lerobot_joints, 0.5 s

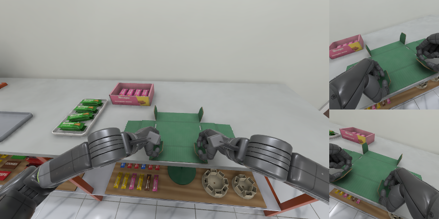R joints 64 48 -52 137 44 -81 82, 450 -93 809, 2 42 -91, 100 0 2, 3, tips 18 34 107, 18 60 108, 6 44 74, -10 40 66, -22 39 60. L joints 61 36 -49 135 39 -90 80, 451 51 809, 1 -41 -91, -100 1 -2, 3, tips 18 -34 107, 18 -60 107, 7 -44 74, -10 -40 66, -21 -39 60. Torso joints 140. Base. Head 4 28. Camera 202 6 1221, 75 6 -66, 7 -100 -2
{"right_j1.pos": 63.6, "right_j2.pos": 48.5, "right_j3.pos": -51.6, "right_j4.pos": 137.1, "right_j5.pos": 44.5, "right_j6.pos": -81.1, "right_j7.pos": 81.7, "right_grip.pos": 3, "right_thumb_x.pos": 17.7, "right_thumb_y.pos": 34.1, "right_thumb_z.pos": 106.7, "right_index_x.pos": 18.1, "right_index_y.pos": 60.0, "right_index_z.pos": 107.5, "right_middle_x.pos": 6.0, "right_middle_y.pos": 43.7, "right_middle_z.pos": 74.0, "right_ring_x.pos": -9.9, "right_ring_y.pos": 40.0, "right_ring_z.pos": 66.1, "right_little_x.pos": -21.5, "right_little_y.pos": 39.1, "right_little_z.pos": 59.6, "left_j1.pos": 60.9, "left_j2.pos": 36.1, "left_j3.pos": -49.4, "left_j4.pos": 135.0, "left_j5.pos": 38.6, "left_j6.pos": -90.2, "left_j7.pos": 79.7, "left_grip.pos": 3, "left_thumb_x.pos": 17.6, "left_thumb_y.pos": -34.1, "left_thumb_z.pos": 106.6, "left_index_x.pos": 18.3, "left_index_y.pos": -59.9, "left_index_z.pos": 107.5, "left_middle_x.pos": 6.6, "left_middle_y.pos": -43.5, "left_middle_z.pos": 74.1, "left_ring_x.pos": -9.8, "left_ring_y.pos": -40.2, "left_ring_z.pos": 66.4, "left_little_x.pos": -21.3, "left_little_y.pos": -38.8, "left_little_z.pos": 59.8, "t1.pos": 140.3, "forward.pos": 0.0, "left.pos": 0.0, "turn_left.pos": 0.0, "pan.pos": 4.0, "tilt.pos": 28.0}

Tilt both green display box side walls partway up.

{"right_j1.pos": 65.9, "right_j2.pos": 43.5, "right_j3.pos": -56.7, "right_j4.pos": 136.2, "right_j5.pos": 39.5, "right_j6.pos": -87.2, "right_j7.pos": 82.5, "right_grip.pos": 3, "right_thumb_x.pos": 17.7, "right_thumb_y.pos": 34.1, "right_thumb_z.pos": 105.7, "right_index_x.pos": 17.9, "right_index_y.pos": 59.7, "right_index_z.pos": 107.3, "right_middle_x.pos": 5.9, "right_middle_y.pos": 43.7, "right_middle_z.pos": 74.1, "right_ring_x.pos": -10.0, "right_ring_y.pos": 40.2, "right_ring_z.pos": 66.3, "right_little_x.pos": -21.1, "right_little_y.pos": 39.2, "right_little_z.pos": 59.3, "left_j1.pos": 63.3, "left_j2.pos": 32.6, "left_j3.pos": -55.0, "left_j4.pos": 133.4, "left_j5.pos": 34.6, "left_j6.pos": -94.0, "left_j7.pos": 80.4, "left_grip.pos": 3, "left_thumb_x.pos": 17.8, "left_thumb_y.pos": -34.3, "left_thumb_z.pos": 106.5, "left_index_x.pos": 18.2, "left_index_y.pos": -60.0, "left_index_z.pos": 107.4, "left_middle_x.pos": 6.6, "left_middle_y.pos": -43.5, "left_middle_z.pos": 74.9, "left_ring_x.pos": -9.9, "left_ring_y.pos": -40.1, "left_ring_z.pos": 66.9, "left_little_x.pos": -20.6, "left_little_y.pos": -38.9, "left_little_z.pos": 60.1, "t1.pos": 139.5, "forward.pos": 0.0, "left.pos": 0.0, "turn_left.pos": 0.0, "pan.pos": 3.9, "tilt.pos": 28.0}
